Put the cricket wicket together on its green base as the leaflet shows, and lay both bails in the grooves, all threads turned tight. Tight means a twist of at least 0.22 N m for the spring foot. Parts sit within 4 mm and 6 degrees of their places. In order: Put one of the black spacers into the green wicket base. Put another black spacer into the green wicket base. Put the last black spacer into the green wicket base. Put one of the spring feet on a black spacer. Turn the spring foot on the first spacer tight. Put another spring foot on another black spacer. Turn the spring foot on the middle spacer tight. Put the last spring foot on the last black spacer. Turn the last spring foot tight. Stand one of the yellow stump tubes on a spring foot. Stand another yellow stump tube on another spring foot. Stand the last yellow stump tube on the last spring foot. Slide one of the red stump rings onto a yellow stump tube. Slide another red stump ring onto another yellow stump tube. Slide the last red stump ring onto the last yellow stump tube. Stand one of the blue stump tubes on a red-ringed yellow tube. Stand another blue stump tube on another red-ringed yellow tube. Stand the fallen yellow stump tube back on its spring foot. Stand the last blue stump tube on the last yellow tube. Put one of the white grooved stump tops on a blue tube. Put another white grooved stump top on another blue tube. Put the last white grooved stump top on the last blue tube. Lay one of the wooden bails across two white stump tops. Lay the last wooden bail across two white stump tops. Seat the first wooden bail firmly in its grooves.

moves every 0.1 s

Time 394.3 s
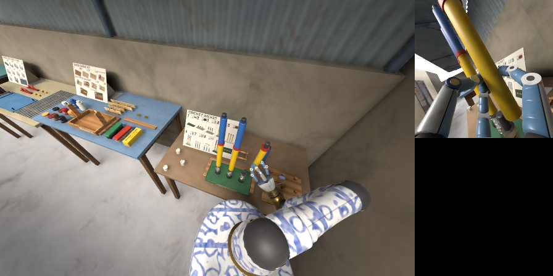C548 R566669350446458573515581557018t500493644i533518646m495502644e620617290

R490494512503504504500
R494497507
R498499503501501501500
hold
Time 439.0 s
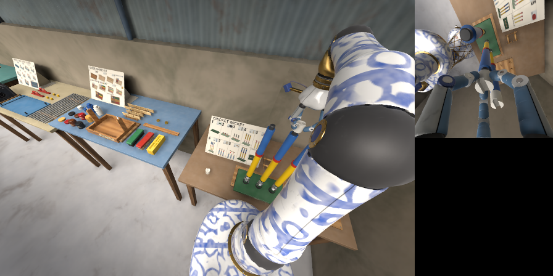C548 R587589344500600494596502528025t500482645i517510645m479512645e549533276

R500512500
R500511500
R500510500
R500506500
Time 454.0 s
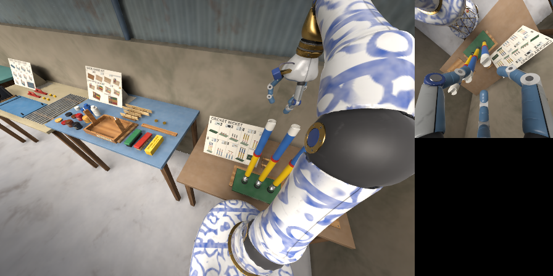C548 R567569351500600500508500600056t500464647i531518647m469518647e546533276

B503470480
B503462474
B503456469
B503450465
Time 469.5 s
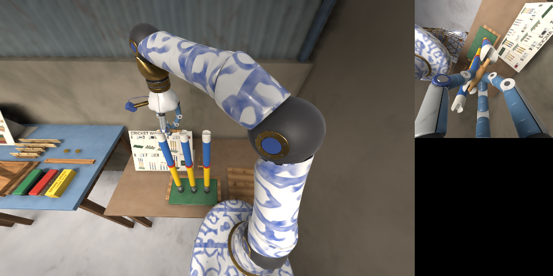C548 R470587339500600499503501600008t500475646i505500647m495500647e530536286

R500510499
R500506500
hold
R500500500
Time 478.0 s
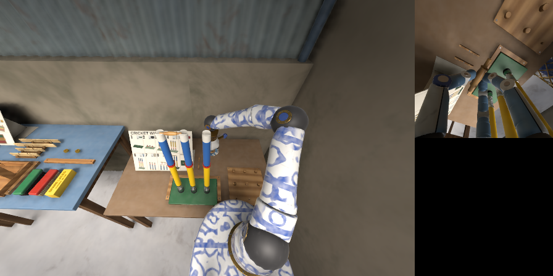C548 R509671371500600501499501400008t500475646i505501647m495501647e563569327

R527453489e523474471
R528454489
R529454488
R528454488
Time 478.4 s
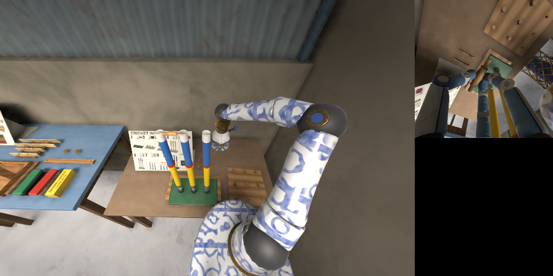C549 R520651366500600501499501400008t500475646i505501647m495501647e572557313

R528454487498501500500
R527454486
R525452485
R523451484e507484465
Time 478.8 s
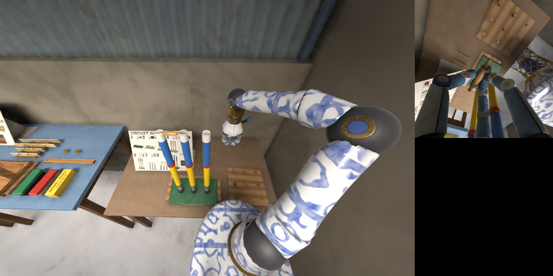C548 R531632360500600501498501400008t500475646i505501647m495501647e576548297

R519450484
R515450483
R507450482
R499449481
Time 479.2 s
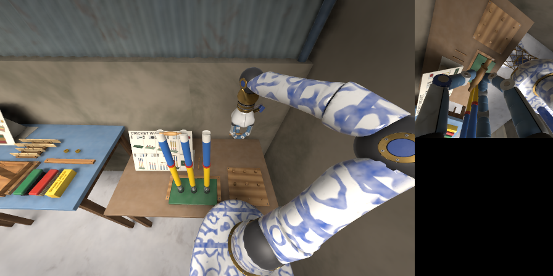C548 R536611353500600501498501400008t500475646i505501647m495501647e576542282

R490450481
R481452481
R472456482
R466461483
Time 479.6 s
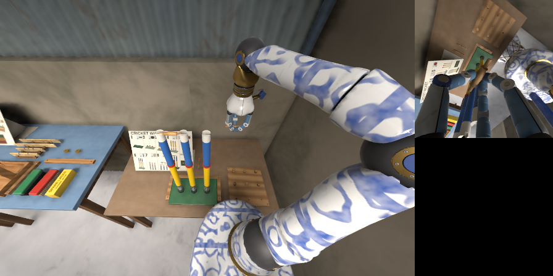C548 R527591345500600501498501400008t500475646i505501647m495501647e571538276

R460465485
R456470486e468491500
R452475487e463491498
R450479487e460491497
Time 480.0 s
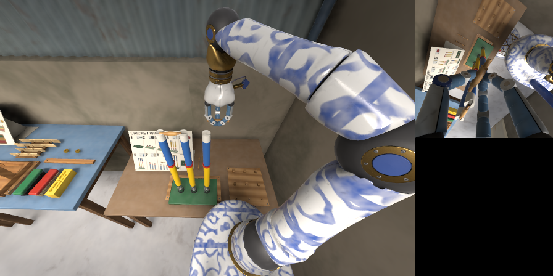C548 R509579339500600500498500400008t500475646i505501647m495501647e558535276

R451485489e460493497
R456492490e466496498
R468502493
R480509497
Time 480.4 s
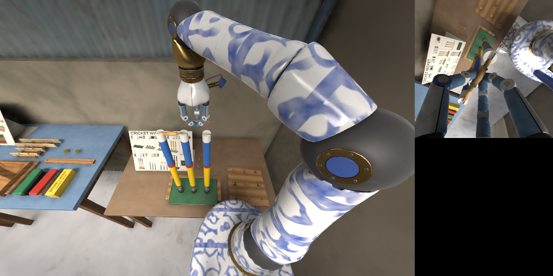C548 R493578335501600500498500400008t500475646i505501647m495501647e545533275

R491508500
hold
hold
R500499500501500501500
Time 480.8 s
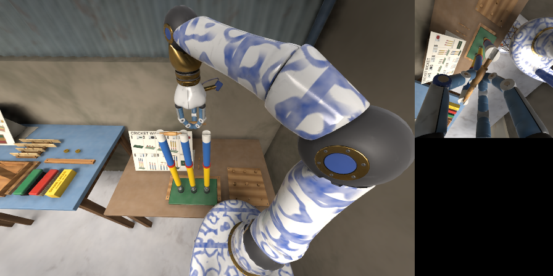C548 R491579335500600500498500400008t500475646i505501647m495501647e544533277

hold
hold
R500509496500500499500
R500519492500500497500e499499494
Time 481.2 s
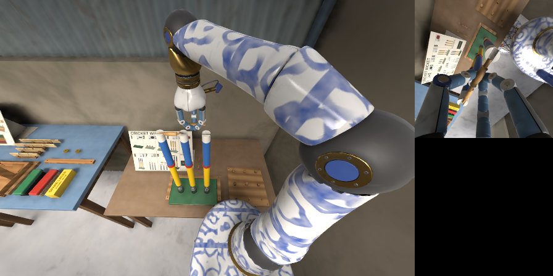C549 R491582334501600500497500400008t500475646i505501647m495501647e544533274

R500520493e505501500
R500514498e508501505
R501511501
R500510499
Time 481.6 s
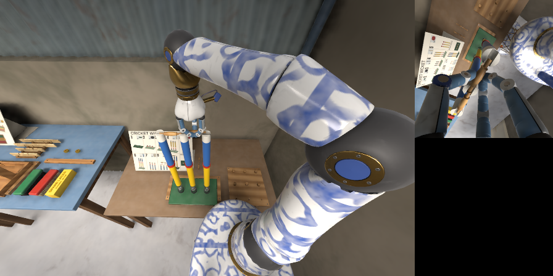C548 R491588333502600500498500400008t500475646i505501647m495501647e546533275

R499507499
R500502500
hold
hold
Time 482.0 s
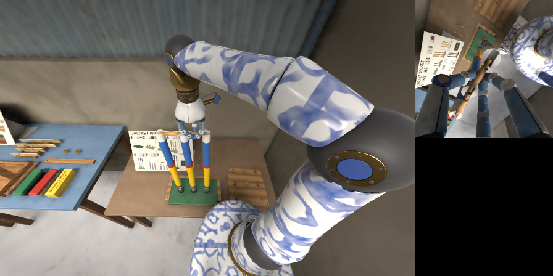C548 R491589333502600500498500400008t500475646i505501647m495501647e546533275

Rt500494500i498501499m502501499
Rt500494499i503504500m498504500
Rm498504500
Rt500493499i503503500m497504500
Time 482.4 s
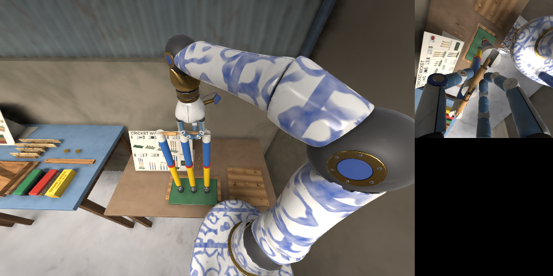C548 R491589333502600500498500400016t500470645i508504647m493504647e546533275

Rt500496501i501501499m499502499
hold
hold
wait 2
R500490500500500501500t500506500i516509500m484509500
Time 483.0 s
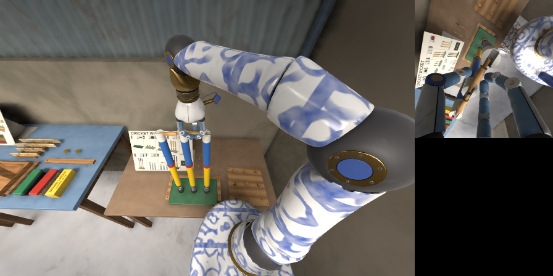C548 R491589333502600500498500400020t500466646i509505647m492505646e546533275

R500479500500500502500t500501500i521512500m479512500
R498473498500500502500t500494500i523514500m477513500
R493474495t500488500i518511500m481510500
R483481489t500490500
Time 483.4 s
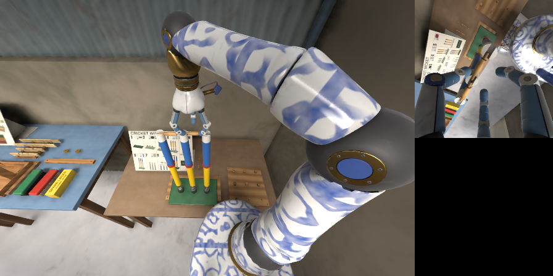C548 R489579332500600501497501400057t500462646i531518647m469518647e546533275

R474489483
R466496478
R460499475m499501500
R458500475
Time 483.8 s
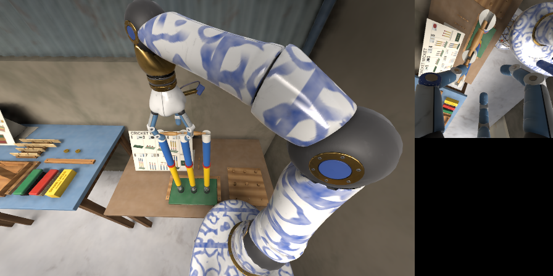C548 R476577324500600500497500400069t500457646i537521647m463521646e540533278

R461500476
R469500480
R478500485
R488499492
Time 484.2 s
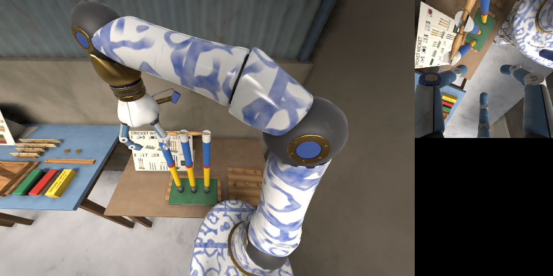C548 R462577315501600500497500400070t500457646i537521647m463521646e535535285

R496499498
hold
R500500500
R501500502
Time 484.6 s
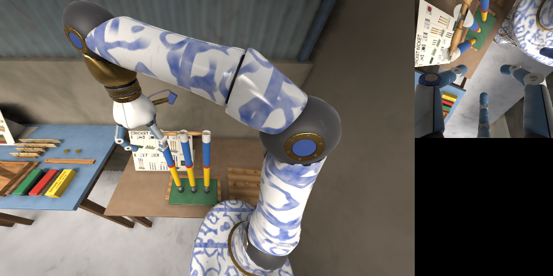C548 R461577314500600500498500400070t500457646i537521647m463521646e534536285

R506500512
R511499525
R515499534
R517501537
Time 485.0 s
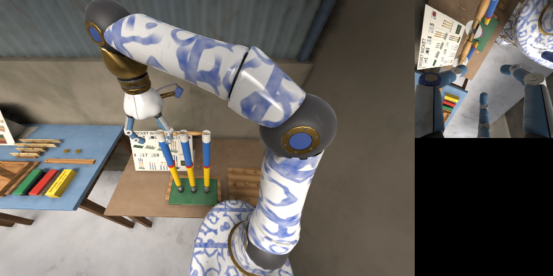C548 R465576323500600500498500400070t500457646i537521647m463521646e535537289

R514506529
R509510518
R504508508
hold
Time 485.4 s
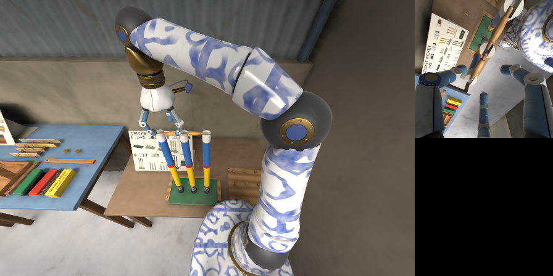C548 R469580332500600500498500400070t500457646i537521647m463521646e537538292

hold
hold
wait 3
R499500499
hold
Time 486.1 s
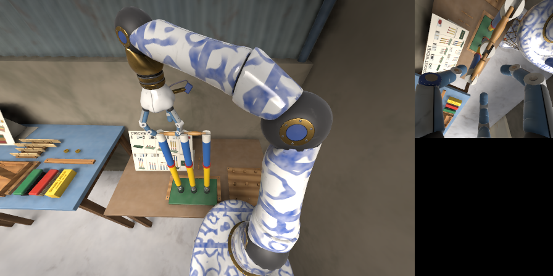C548 R469580332500600500498500400070t500457646i537521647m463521646e537538292

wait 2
Rt500508500i497498501m503498501
hold
Rt500508500m503498501
Ri497498501m503498501
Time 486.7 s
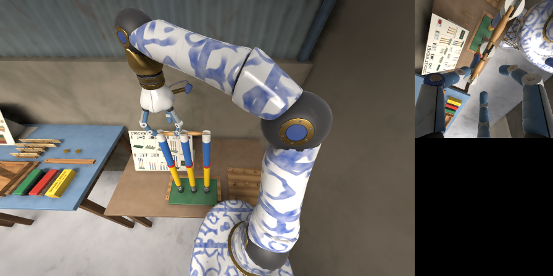C548 R469580332500600500498500400061t500465646i534520648m465520647e537538292

Ri497498501m503498501
Ri497498501m504498501
Ri497498501m504498501
Ri496498501
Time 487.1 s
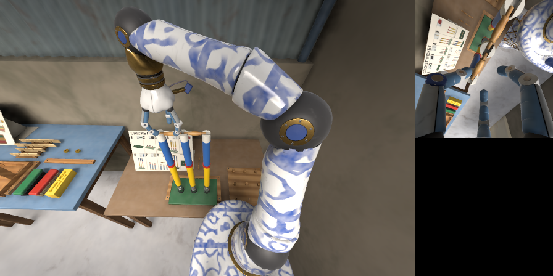C548 R469580332500600500498500400054t500466646i531518649m469518649e537538292

Rm504498501
Ri496498501
Ri496498501m504498501
Ri496498501m504498501
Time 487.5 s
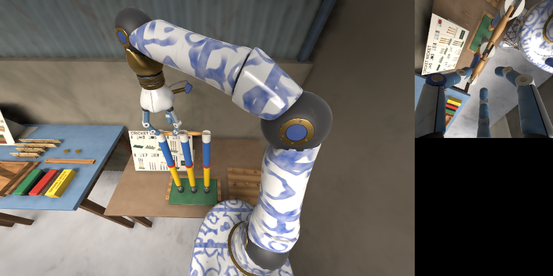C548 R469580332500600500498500400048t500466646i527516650m473516650e537538292

R500501500i495497500m504497500
R500509501i494497499m505497500
R501518502500499500500i494496499m506497499
R501518501i494496499m506497499
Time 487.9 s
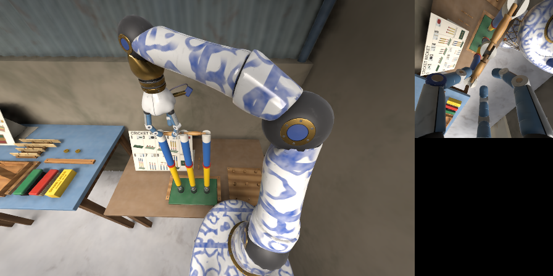C548 R469584332500600500498500400040t500466646i521512650m478513650e538538292

R501513500i494497499m506497499
R500510500i494497499m506497499
R500509500i494497498m506497499
Ri494496498m506496498
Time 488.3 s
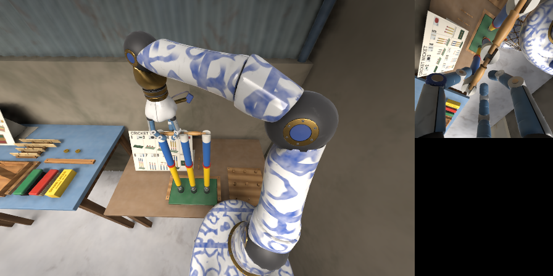C548 R469589332500600500499500400029t500466646i514509648m485509649e539538292

R500501500i494496498m506496498
Rm505497498
Rm503498499
R500500500t500502500i498499500m503498500
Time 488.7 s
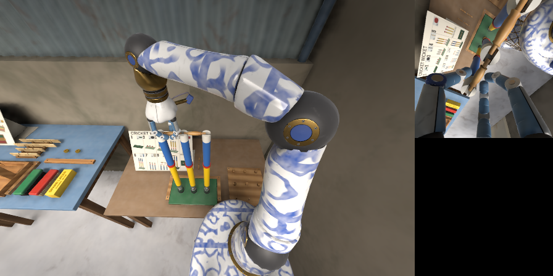C548 R469589332500600500499500400020t500466646i509505646m491505647e539538292

Rt500505500i496498500m504497500
Ri496498500m504497500
Rt500505500i496498500m504498500
Rt500505500
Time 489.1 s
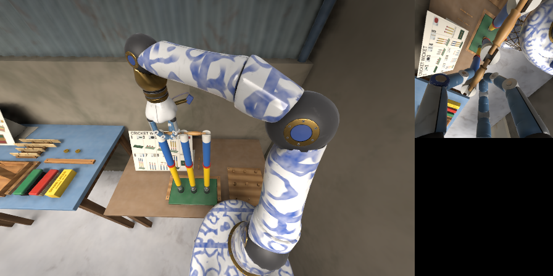C548 R469589332500600500499500400013t500472646i507503648m493503648e539538292

Rt500505500
Rt500505500i497499499
Rt500502499i494497497m506497497
Rt500506498i488494493m512493493
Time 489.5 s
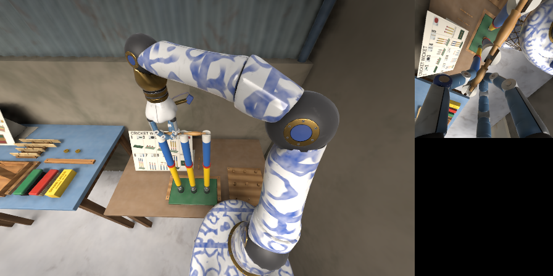C548 R469589332500600500499500400010t500475647i506503648m494503648e539538292

Rt500511495i482490488m518490488
Rt500513495i481490487m520490487
Ri481490487m520490487
hold
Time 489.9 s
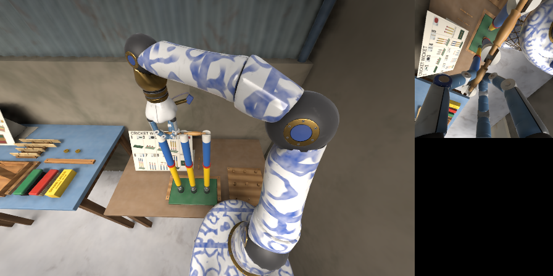C548 R469589332500600500499500400008t500476646i505501647m495501647e539538292

hold
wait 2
R501499501
R502499501
R502499501
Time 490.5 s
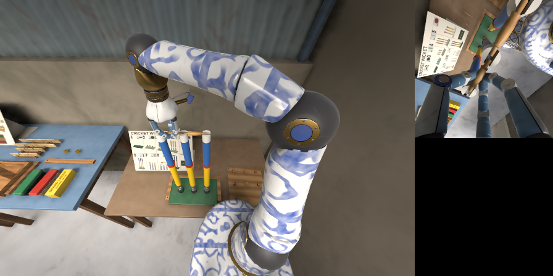C548 R470589333500600500499500400008t500476646i505501647m495501647e539538292

R501500501
hold
R501501501
hold
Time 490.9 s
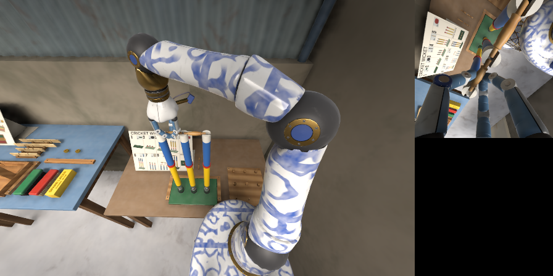C548 R470589333500600500499500400008t500476646i505501647m495501647e539538292

hold
hold
Rt500494499i503503500m497503500
Rt500496498
Rt500496498i503503500m497503500
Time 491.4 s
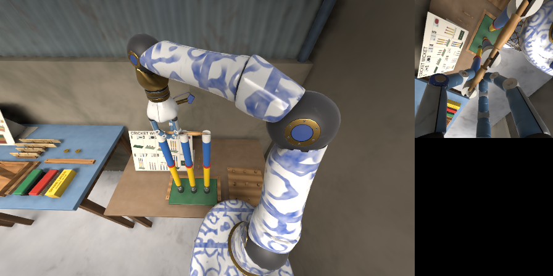C548 R470589333500600500499500400014t500472645i508503647m492503647e539538292

Rt500492500m498502500
Rt500494501m499501499
Rt500496502
Ri500501499
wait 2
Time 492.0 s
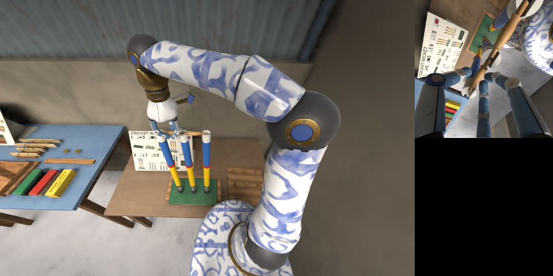C548 R470589333500600500499500400020t500466646i508505646m491505646e539538292

R500490499t500506500i516509500m485509500
R500479499t500501500i520512500m480512500
R499473496t500494500i523513500m477514500
R498474492t500488500i519511500m481511500
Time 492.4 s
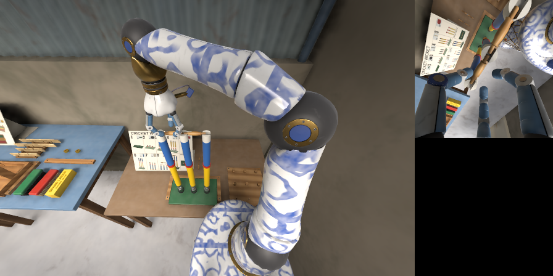C548 R470582333500600500498500400045t500467646i525515646m475514647e538538292

R494481482t500490500
R491489471
R487496460
R485499454
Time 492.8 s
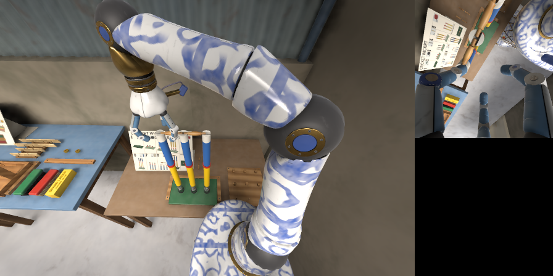C548 R466577321500600501498501400070t500457647i537522646m463521647e536535285

R485500453e497494476
R486500456e497495479
R489500465e497497484
R492500474
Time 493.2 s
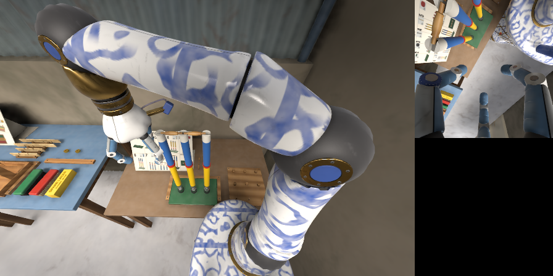C548 R460577303500600501498501400070t500457647i537522646m463521647e535533276

R496500487
hold
hold
hold
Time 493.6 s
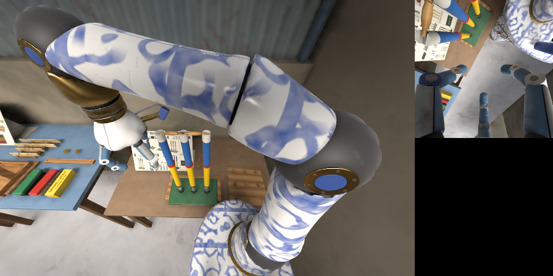C549 R459577300500600500498500400070t500457647i537522646m463521647e534533274

hold
hold
hold
hold
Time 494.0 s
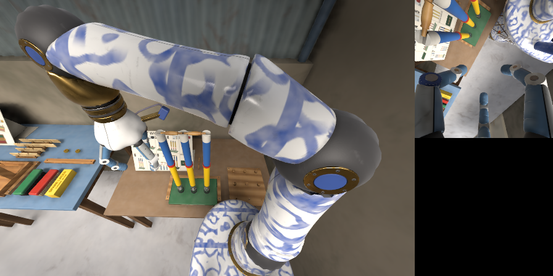C548 R459577300500600500498500400070t500457647i537522646m463521647e534533275

hold
hold
hold
hold
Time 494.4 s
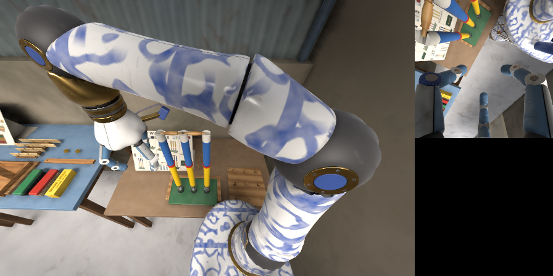C548 R459577300500600500498500400070t500457647i537522646m463521647e534533275

done
